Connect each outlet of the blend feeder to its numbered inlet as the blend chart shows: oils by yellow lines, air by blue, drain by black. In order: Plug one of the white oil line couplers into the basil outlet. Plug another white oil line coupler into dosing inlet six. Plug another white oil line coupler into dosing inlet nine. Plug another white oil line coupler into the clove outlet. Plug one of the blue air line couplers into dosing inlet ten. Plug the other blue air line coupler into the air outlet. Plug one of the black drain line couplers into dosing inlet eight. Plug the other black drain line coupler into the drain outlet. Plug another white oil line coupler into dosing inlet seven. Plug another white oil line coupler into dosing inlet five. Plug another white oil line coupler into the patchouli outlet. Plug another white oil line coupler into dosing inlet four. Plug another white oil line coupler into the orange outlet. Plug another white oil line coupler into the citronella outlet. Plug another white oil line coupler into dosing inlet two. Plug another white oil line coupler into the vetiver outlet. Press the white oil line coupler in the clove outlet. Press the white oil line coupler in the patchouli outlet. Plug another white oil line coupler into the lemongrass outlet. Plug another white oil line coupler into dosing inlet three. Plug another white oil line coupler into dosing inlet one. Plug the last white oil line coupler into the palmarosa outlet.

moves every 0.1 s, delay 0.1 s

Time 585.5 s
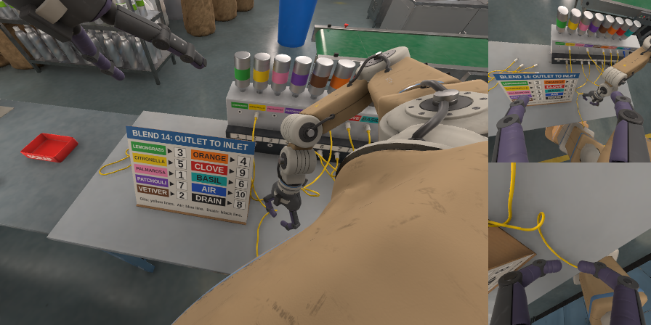C553 R524651309492597476567488427021t500481629i500519631e572557349 L465538324533582548594475478126t500575646i500426647e428488232 E455552

R480514475502468504500
R480514475502467504500
R481514475501467505500
R482515473501468505500
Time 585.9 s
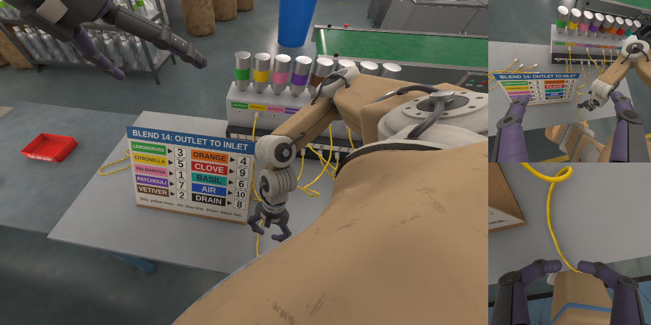C553 R516658299498597477594494467021t500481629i500519631e554567350 L465538324533582548594475478126t500575646i500426647e428488232 E455552

R485518471500471505500
R489517474500476504500e470517489
R495508485500488502500
hold
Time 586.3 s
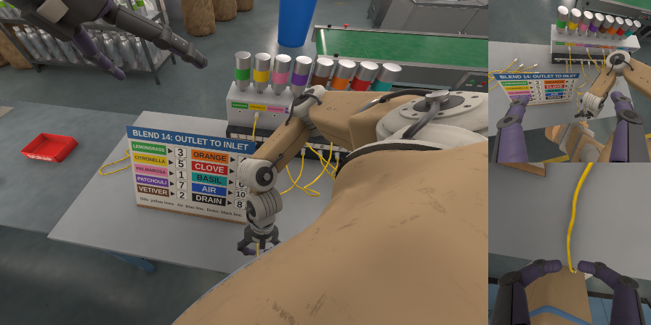C553 R510665289501597476600500505021t500481630i500519631e540576346 L465538324533582548594475478126t500575646i500426647e428487232 E455552

R501499499
hold
hold
R501514498500499500500t500501500i500498499
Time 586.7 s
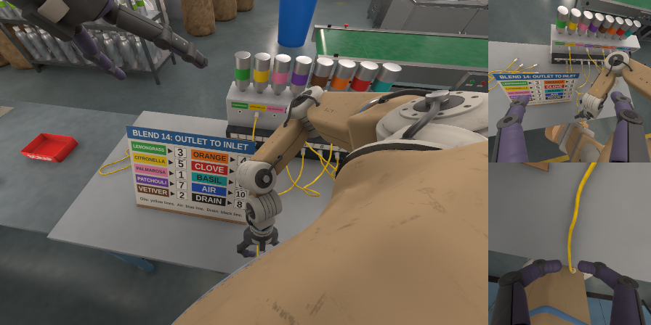C553 R510665289501597476600500505021t500481629i500519631e538576346 L465538324533582548594475478126t500575646i500426647e428488232 E455552

R502529497t500503499i500495498
R502529498t500501500i500498499
R501518499t500502499i500496498
R501510499t500500501i500501501
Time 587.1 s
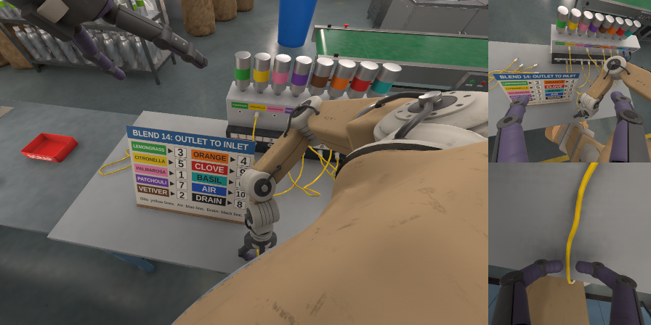C553 R511675288502597476600500506017t500483629i500516630e540581343 L465538324533582548594475478126t500575646i500426647e428488232 E455552

R501504498
R500501499
Rt500499501
hold
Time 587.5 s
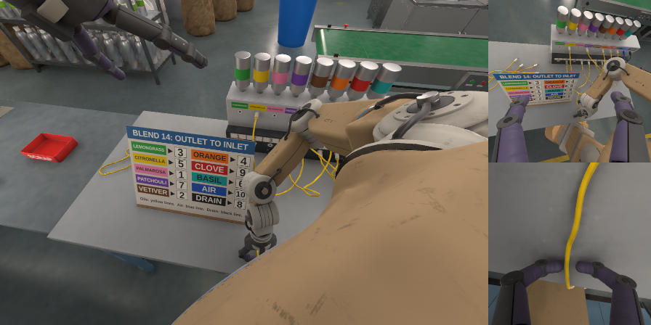C553 R511677288501597476600500506016t500483629i500516630e540582342 L465538324533581548594475478126t500575646i500426647e428488232 E455552

Rt500504501i500496501
hold
Ri500496501
Rt500503501i500496501
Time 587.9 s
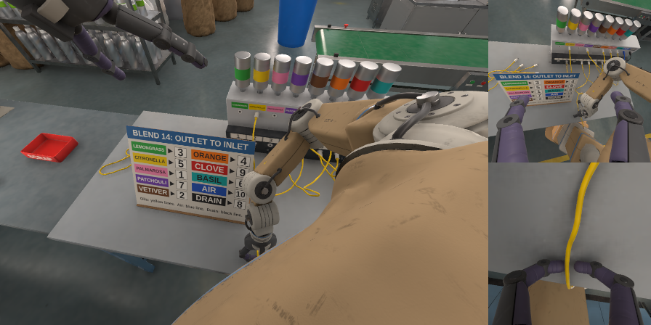C553 R511677288501597476600500506009t500487629i500513630e540582342 L465538324533581548594475478126t500575646i500426647e428488232 E455552

Ri500496501
Rt500503501i500496501
Rt500503500i500496500
Rt500503500i500495500
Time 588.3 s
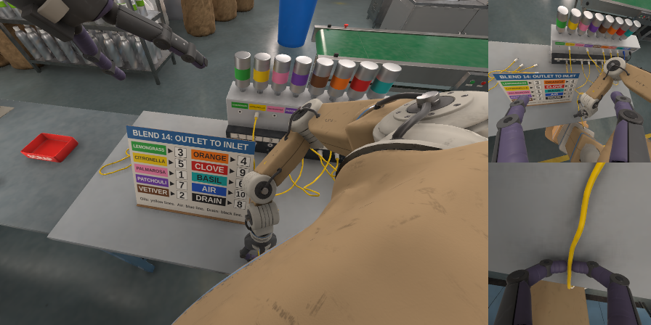C553 R511677288501597476600500506002t500490630i500509630e540582342 L465538324533581548594475478126t500575646i500426647e428488232 E455552

Rt500503500
Rt500499500i500500501
Rt500501499i500497498
Rt500503498i500493497
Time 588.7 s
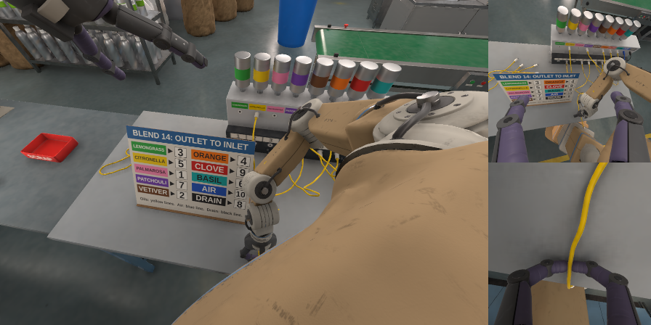C553 R511677288501597476600500506001t500490630i500508630e540582342 L465538324533581548594475478126t500575646i500426647e428488232 E455552

Rt500504498i500493496
hold
hold
R502487499
R505475500
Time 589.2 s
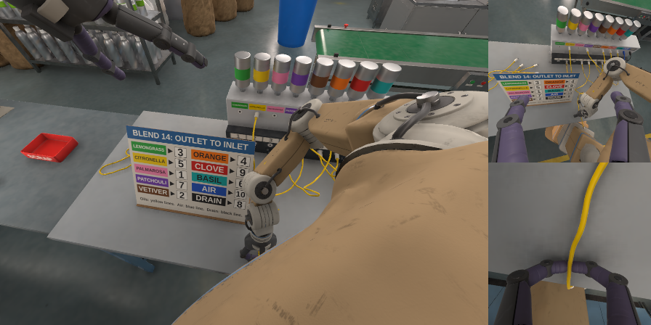C553 R511677288501597476600500506000t500491629i500507630e540582342 L465538324533582548594475478126t500575646i500426647e428488232 E455552

R508469502500503500500
R511469503500506499500
R515473505500510499500
R519476507500513499500
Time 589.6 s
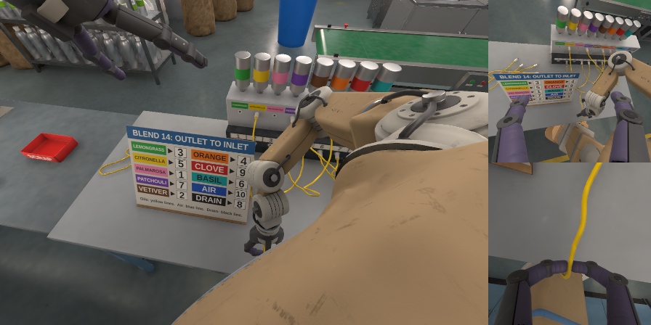C553 R515665290500597476600500500000t500491629i500507630e544576346 L465538324533581548594475478126t500575646i500426647e428488232 E455552

R523480509500513500500
R525483510500513500500
R526484511500513500500i500494498
R525484511500513499500t500502500i500496499
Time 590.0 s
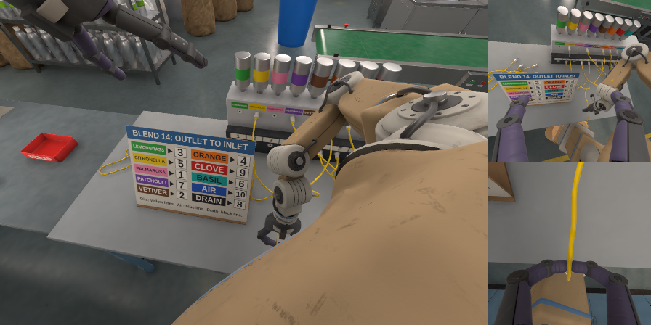C553 R524657294495597477598500481000t500491629i500507630e558569349 L465538324533581548594475478126t500575646i500426647e428488232 E455552

R525484510500513499500i500497499
R522485509500512500500
R514490506500507500500t500502499
R505496502500503500500
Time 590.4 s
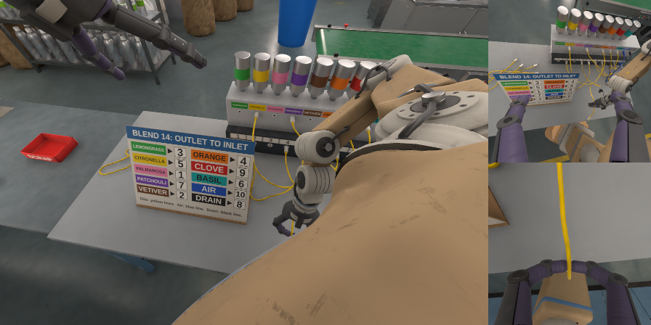C553 R534651299492597478593500464001t500490630i500508631e576560347 L465538324533581548594475478126t500575646i500426647e428488232 E455552

R500499499
hold
hold
hold
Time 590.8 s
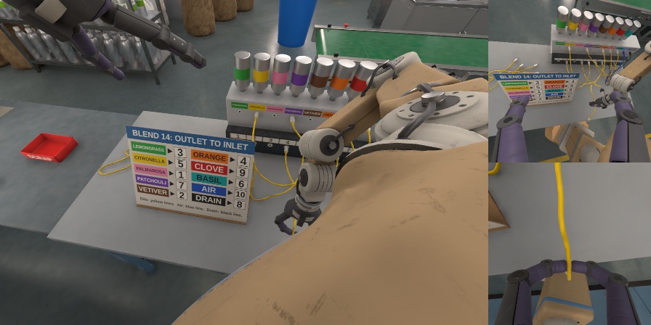C553 R534651299491597478593500463001t500490630i500508631e578558346 L465538324533581548594475478126t500575646i500426647e428488232 E455552

hold
hold
hold
hold
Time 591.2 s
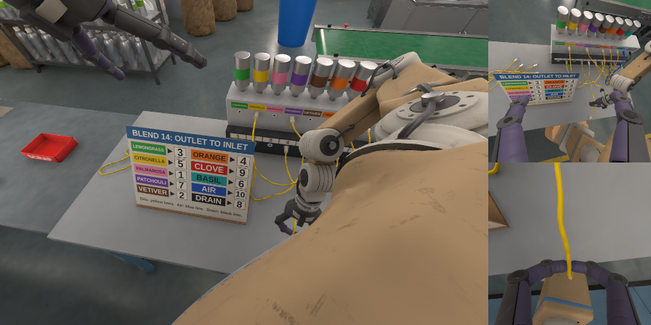C553 R534651299491597478593500463001t500490630i500508631e578558346 L465538324533582548594475478126t500575646i500426647e428488232 E455552

hold
hold
hold
hold
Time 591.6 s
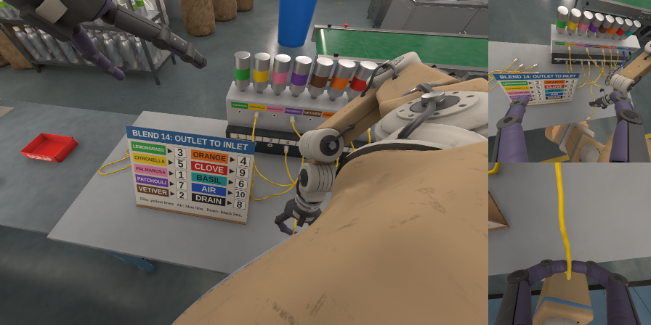C553 R534651299491597478593500463001t500490630i500508631e578558346 L465538324533582548594475478126t500575646i500426647e428488232 E455552

hold
hold
hold
hold
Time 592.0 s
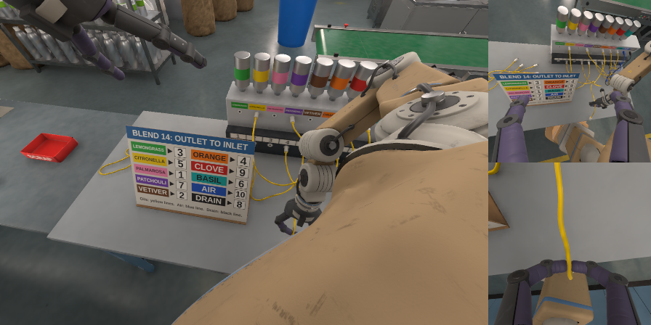C553 R534651299491597478593500463001t500490630i500508631e578558346 L465538324533582548594475478126t500575646i500426647e428488232 E455552

hold
hold
hold
hold
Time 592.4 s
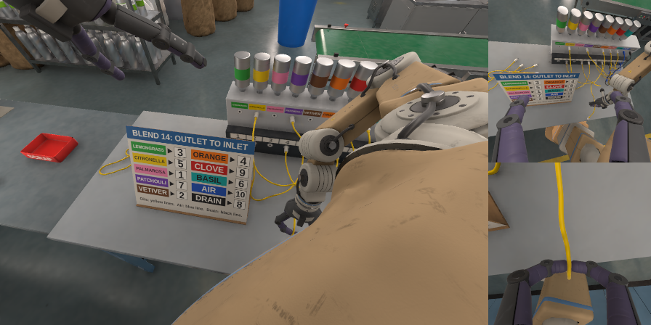C553 R534651299491597478593500463001t500490630i500508631e578558346 L465538324533581548594475478126t500575646i500426647e428488232 E455552

hold
hold
hold
hold
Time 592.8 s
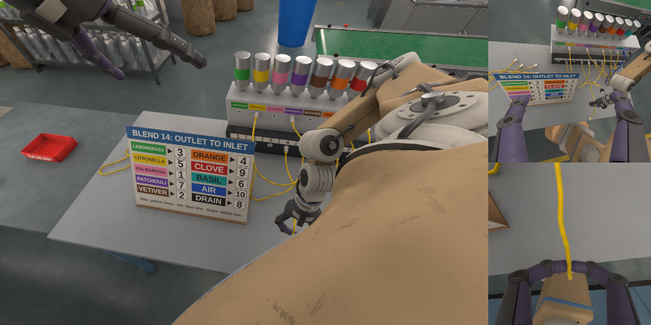C553 R534651299491597478593500463001t500490630i500508631e578558346 L465538324533582548594475478126t500575646i500426647e428488232 E455552

hold
hold
R511500506500505500500
R522502513500511500500t500504498i500493497
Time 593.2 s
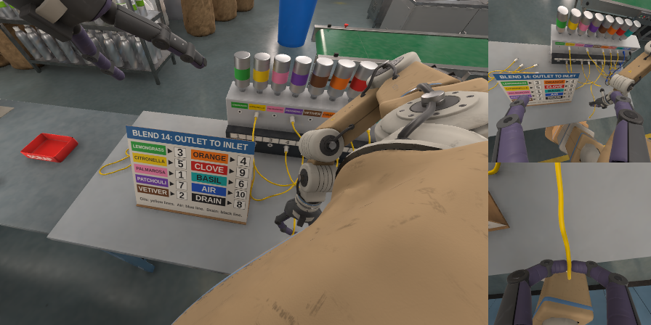C553 R534651300491597478593500462001t500490630i500508631e578558346 L465538324533581548594475478126t500575646i500426647e428488232 E455552

R527505515500515500500t500507496i500489493
R526508514500516500500t500509494i500486491
R521514512500515501500
R518519511501515501500
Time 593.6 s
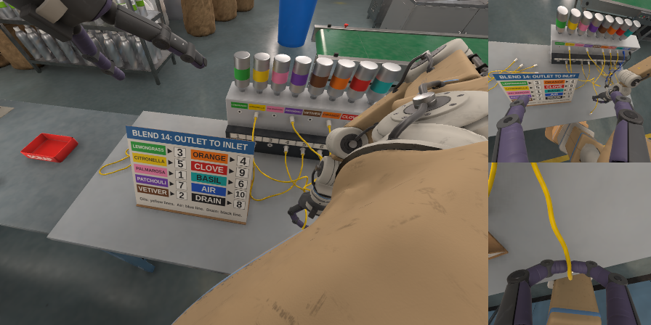C553 R545654306487597480582499443000t500491629i500507630e590550340 L465538324533582548594475478126t500575646i500426647e427488232 E455552

R516522509501515500500t500510494i500483490
R515524507500514500500t500512493i500481488
R514526506500513501500t500514491i500478485
R514526506501512501500t500515490i500476483
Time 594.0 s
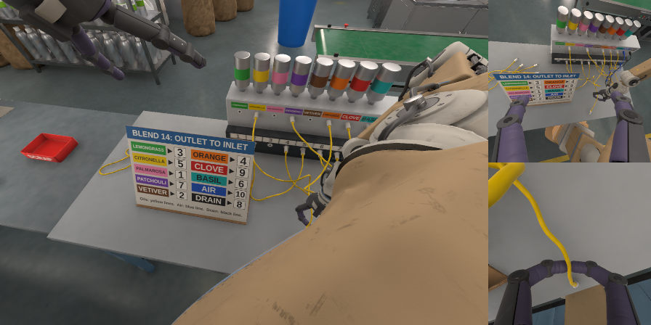C553 R551665310483597483569499428000t500491629i500507629e593551338 L465538324533581548594475478126t500575646i500426647e428488232 E455552

R513525506501507500500t500517488i500474480
R512523505i500474479
R507515503t500510493i500482487
Rt500496500i500500498
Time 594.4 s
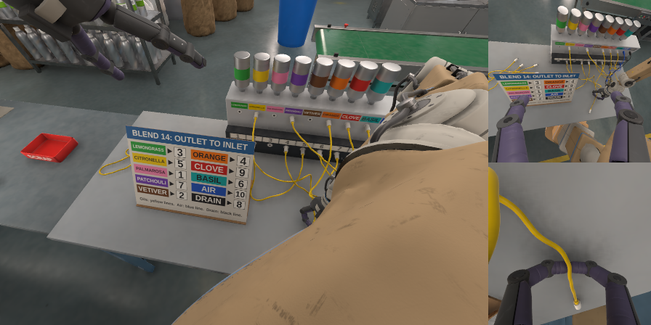C553 R556676313481597485563500422000t500492627i500507628e591556339 L465538324533582548594475478126t500575646i500426647e427488232 E455552

Rt500487502i500514502
Rt500486503i500517503
Rt500488503i500516503
Rt500495501i500507501
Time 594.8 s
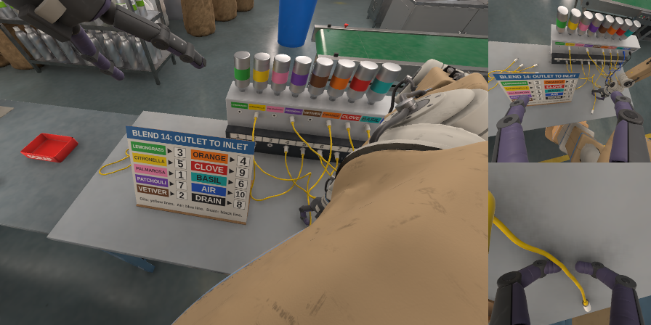C553 R557676314481597485563500422022t500480630i500518630e590557339 L465538324533581548594475478126t500575646i500426647e427488232 E455552

Rt500499500
hold
Rt500501500
R500497498
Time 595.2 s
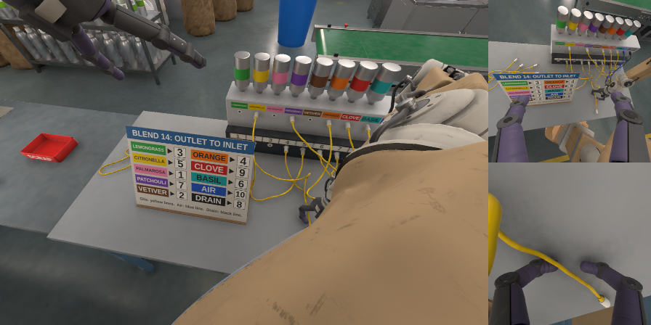C553 R557676314481597485563500422029t500477630i500522630e590557339 L465538324533582548594475478126t500575646i500426647e428488232 E455552

R497490496
R493482493
R484475486
R477474480
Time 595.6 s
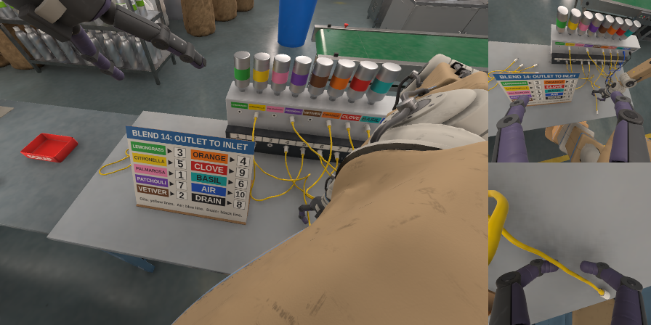C553 R554671312482597485563500422028t500477630i500522630e591555338 L465538324533582548594475478126t500575646i500426647e427488232 E455552

R483482486
R493493494
R499498498
hold
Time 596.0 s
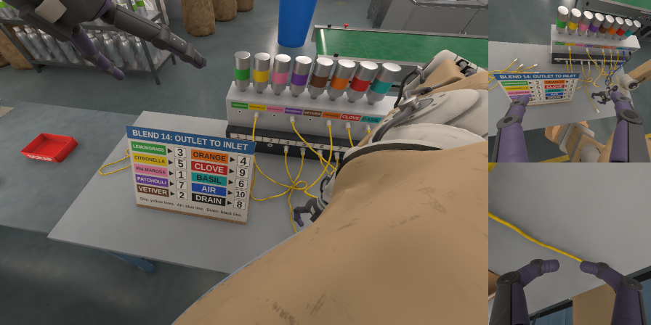C553 R549666308482597485563500422028t500477630i500522630e592554339 L465538324533581548594475478126t500575646i500426647e428488232 E455552

hold
hold
hold
R501495487499487502500
R502492476497473503500t500502499i500496499
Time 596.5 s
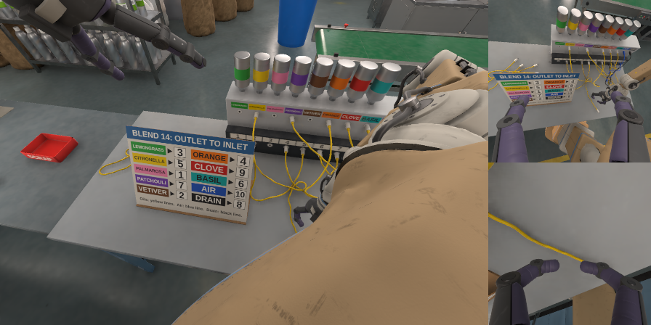C553 R549666307481597485563500422028t500477630i500522630e592554339 L465538324533581548594475478126t500575646i500426647e428488232 E455552

R503491471496467503500t500500499i500499500e494501505
R502490471496467503500t500503499i500496499
R502490472496466502500t500500501i500500501
R502491471495466501500t500500501
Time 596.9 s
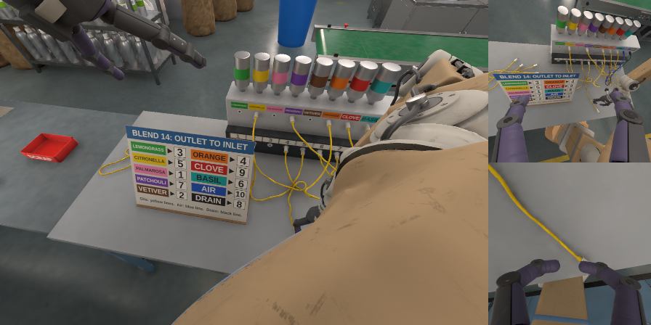C553 R550662297486595473589501455025t500478629i500520630e590554340 L465538324533581548594475478126t500575646i500426647e428488232 E455552

R501495474495466501500
R501499477495466500500i500501500
R500507483495467499500
R499514489496469499500
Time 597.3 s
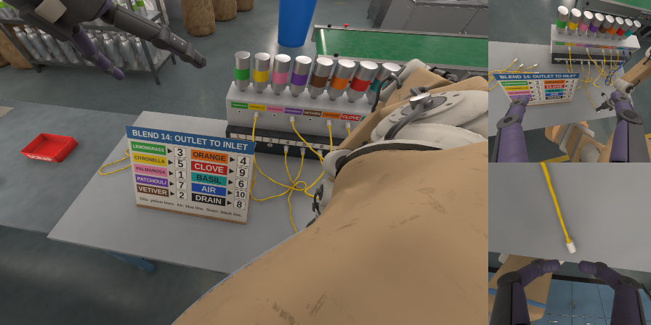C553 R551661286500593463600501502025t500479630i500520631e582561343 L465538324533582548594475478126t500575646i500426647e428488232 E455552

R499511494497480499500
R500503497
hold
hold
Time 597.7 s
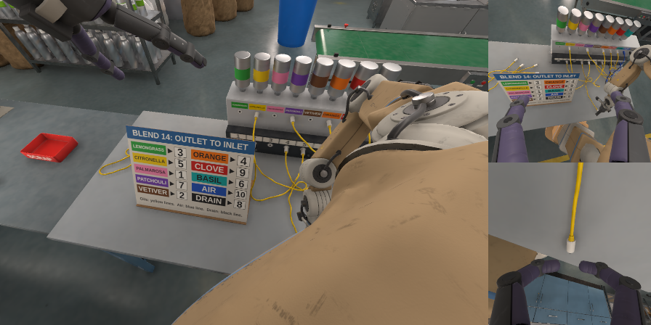C553 R551665283512591461595501532026t500478630i500521631e572569345 L465538324533581548594475478126t500575646i500426647e428488232 E455552

R503516498501500499500
R504531497501501499500
R503528497
R502517499
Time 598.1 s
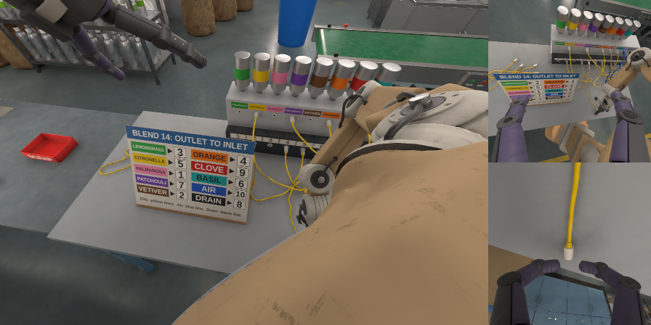C553 R552672283513591461595500531026t500478630i500521631e570573344 L465538324533582548594475478126t500575646i500426647e428488232 E455552

R501509499
R500504499
R500501499
R500501499501500500500
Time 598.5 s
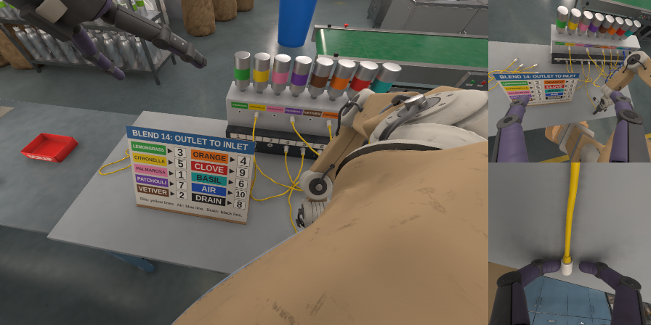C553 R553677283513591461595500531025t500479630i500521630e569575343 L465538324533581548594475478126t500575646i500426647e428488232 E455552

hold
Rt500504501i500496501
hold
Rt500504501i500496501
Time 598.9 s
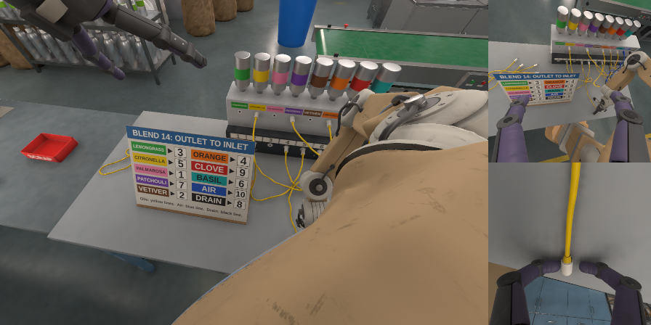C553 R553677283513591462595500531024t500480629i500521630e569575343 L465538324533581548594475478126t500575646i500426647e428488232 E455552

Rt500502501i500496501
Rt500502501i500496501
Ri500496501
Rt500503501i500496501
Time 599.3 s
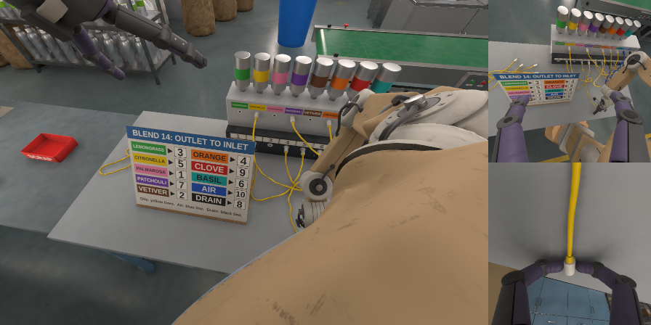C553 R553677283513591462595500531015t500484629i500515630e569575343 L465538324533581548594475478126t500575646i500426647e428488232 E455552

Rt500502499i500495498
Rt500509494i500484490
Rt500515489i500475481
Rt500516489i500474481
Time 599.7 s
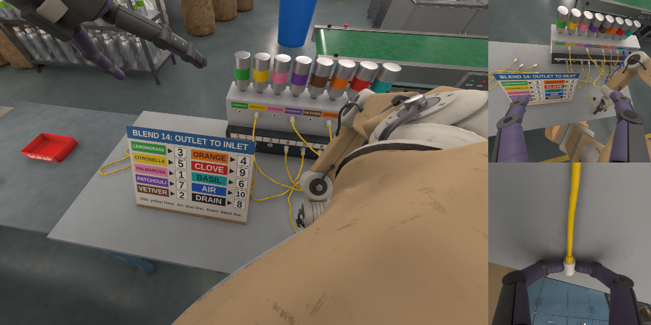C553 R553677283513592462595500531011t500485629i500513630e569575343 L465538324533581548594475478126t500575646i500426647e428488232 E455552

Rt500517490i500473482
hold
hold
Ri500473481
R500496499500501500500
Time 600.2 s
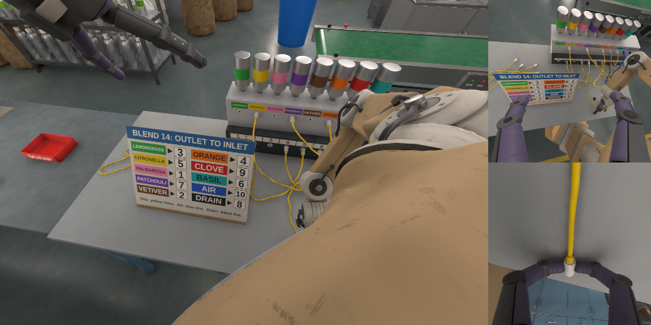C553 R553677283513592462595499531009t500487628i500512629e569576342 L465538324533581548594475478126t500575646i500426647e428488232 E455552

R500479501500506500500
R501462504500513500500t500515491i500475482e524469506
R501462510500523500500t500512493i500479486e534461503
R501470515500530500500t500514492i500477484
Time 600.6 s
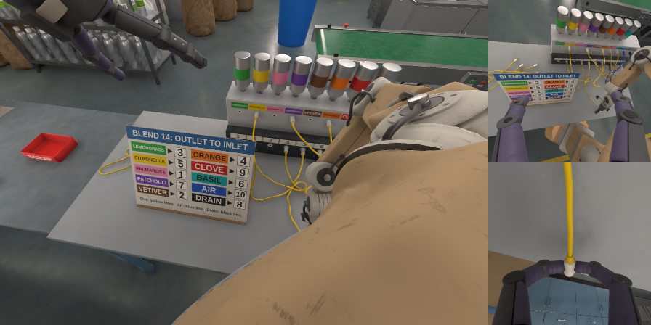C553 R553667285508592461598499519009t500487628i500512629e574570344 L465538324533582548594475478126t500575646i500426647e428488232 E455552

R500477521500533500500t500516490i500474481
R500480526500533501500t500517489i500473480
R500482528500533501500
R499481529500534501500t500515491i500475483
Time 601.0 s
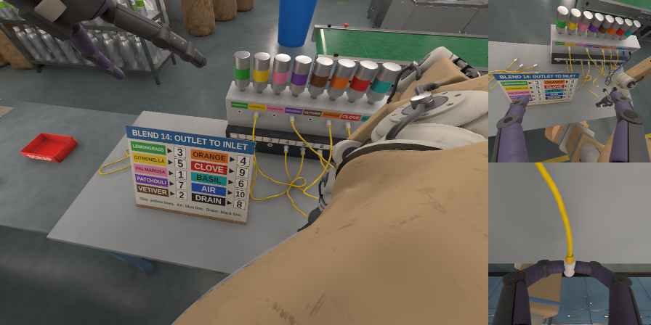C553 R552658295489592462596499472009t500487628i500512629e589554341 L465538324533581548594475478126t500575646i500426647e428488232 E455552

R499482528500533500500t500516490i500473480
R500483528500533500500
R500482528500533500500t500515491i500475482
R500482527500533500500t500512493i500479486
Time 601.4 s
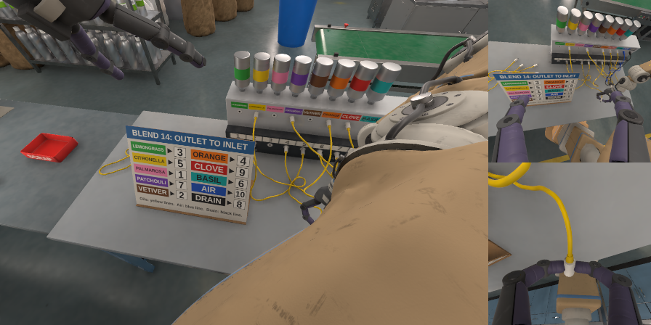C553 R551651307473592471572499430009t500487628i500512629e599541333 L465538324533581548594475478126t500575646i500426647e428488232 E455552

R500482527501533501500t500512494i500480487
R501483528501533501500t500508496i500484491e513482481
R501483527500532500500i500486492e512486481
R501483528500533500500t500510494i500483489
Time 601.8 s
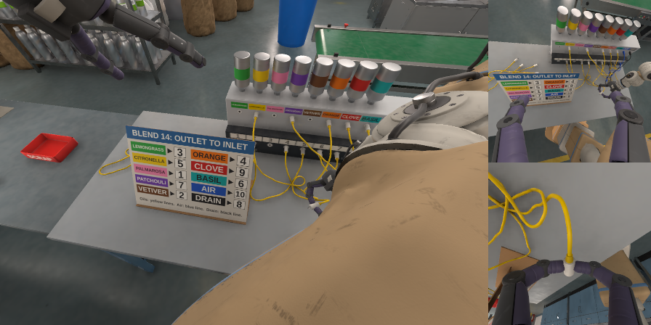C553 R551644320462592487532500405009t500486629i500512630e605532326 L465538324533581548594475478126t500575646i500426647e427488232 E455552

R501483528500533500500t500508495i500486491
R501483528501533500500t500508496i500486492
R501482527501533500500
R501482527500533500500
